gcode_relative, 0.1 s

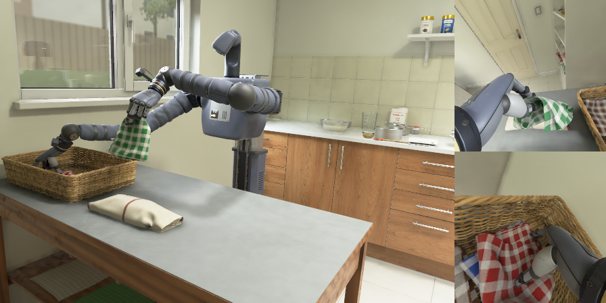R 716 -424 29, -1 1 -100, 66 -75 -1, 96, tips 15 -12 123, 24 104 125, 6 106 125, -10 40 66, -21 40 59. L 599 22 302, 28 -24 -93, -88 -45 -15, 0, tips 14 -35 125, 25 -49 125, 6 -50 126, -10 -43 56, -22 -42 51. Base. Camera 1270 1048 463, -74 -64 -21, -66 75 4

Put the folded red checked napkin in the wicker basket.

T1 G91 G1 X0.1 Y-0.1 Z4.0 A-0.4 B-0.3 C0.0 S96.0
